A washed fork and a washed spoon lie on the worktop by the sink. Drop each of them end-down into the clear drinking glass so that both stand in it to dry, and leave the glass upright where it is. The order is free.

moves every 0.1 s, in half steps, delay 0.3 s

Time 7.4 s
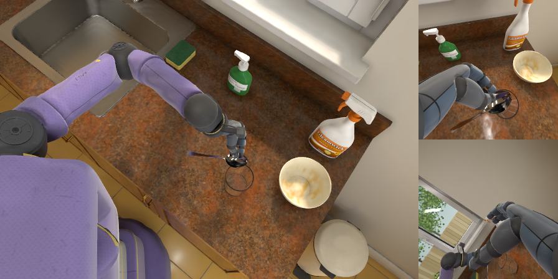C567 R529644242480488597598503520082t517489604i526592607m507592607e476707164 L531684324524580446459458419000t517466605i526455606m507455606e458665376

L546450482487488464500
L543458481489488464500
L541466480488488466500
L533484484492492474500
L524502487495494484500e508512490
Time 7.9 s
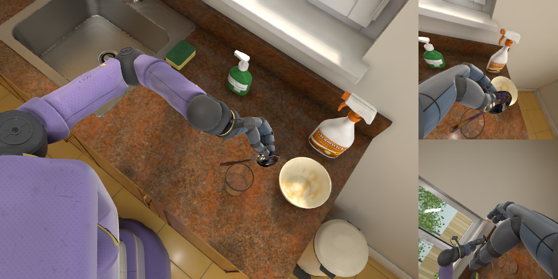C567 R529644242480488597598503520082t517489604i526592607m507592607e476707164 L547666319557559442454464419000t517466605i526455606m507455606e462665372

L511506491
hold
L496496499501500498500
hold
hold
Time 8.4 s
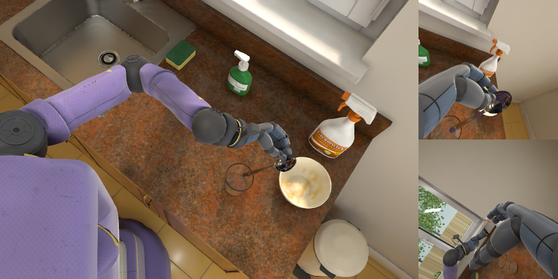C567 R529644242480488597598504520082t517489604i526592607m507592607e476707164 L555664316569545443453468418000t517466605i526455606m507455606e465668369

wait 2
L490524503495508502500
L484554505492516504500
L481576506492518504500
L480582504493516502500
L480574502496510501500e465526516
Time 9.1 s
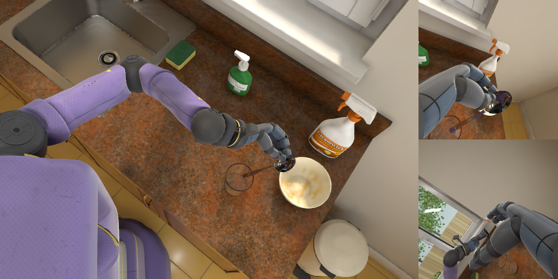C567 R529644242480487597598503520082t517489604i526592607m507592607e476707164 L554666316568544441452467419000t517466605i526455606m507455606e464669370

L483558500497504501500
L487538500
L492522499
L496508499
hold
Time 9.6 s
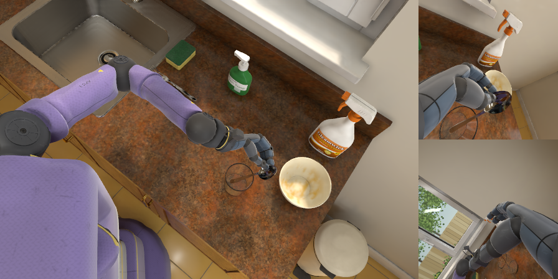C567 R529644242480488597598504520082t517489604i526592607m507592607e477707164 L550686317560542432443462427000t517466605i526455606m507455606e454677375

hold
hold
Lt501492497i500506497m500503499
Lt501500500i500501500m500501500
Lt500502500i500498500m500498500
Lt500504500i500496500m500496500
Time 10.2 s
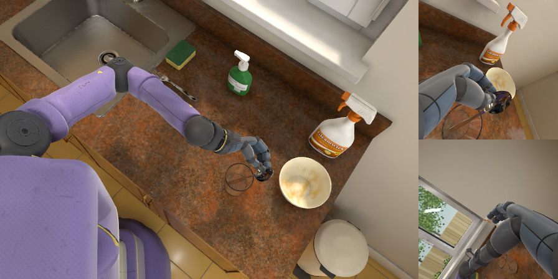C567 R529644242480488597598503520082t517489604i526592607m507592607e477707164 L549689317559543432444462427000t517466605i526455606m507455606e452679375

Lt500510500i500488500m500491500
Lt500514500i500487500m500485500
Lt500509500m500489500
hold
hold
